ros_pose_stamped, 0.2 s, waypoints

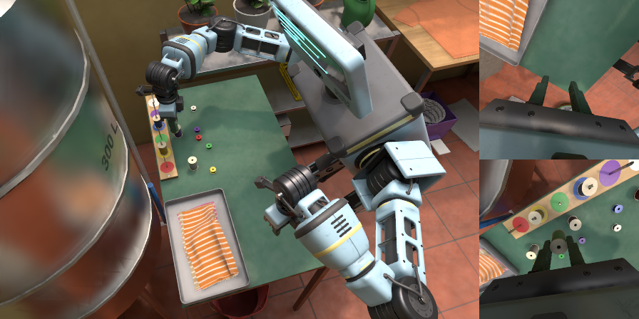R 601 -192 120, 0 0 -100, -24 -97 0, 29. L 380 272 165, 0 0 -100, -93 -36 0, 40. Base. Camera 588 579 983, -15 -54 -82, -96 27 0
right_pose: {position: {x: 0.6009, y: -0.1920, z: 0.1205}, orientation: {x: 0.993, y: -0.122, z: -0.001, w: 0.002}}
right_gripper: {position: 0.0293}
left_pose: {position: {x: 0.3802, y: 0.2720, z: 0.1645}, orientation: {x: -0.826, y: 0.564, z: 0.001, w: 0.001}}
left_gripper: {position: 0.0403}
base: {forward: 0.0000, left: 0.0000, turn_left: 0.000}

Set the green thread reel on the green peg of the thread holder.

right_pose: {position: {x: 0.6239, y: -0.2053, z: 0.1275}, orientation: {x: 0.992, y: -0.123, z: 0.002, w: 0.004}}
right_gripper: {position: 0.0266}
left_pose: {position: {x: 0.3812, y: 0.2715, z: 0.1636}, orientation: {x: -0.825, y: 0.565, z: 0.000, w: -0.001}}
base: {forward: 0.0000, left: -0.0002, turn_left: 0.000}
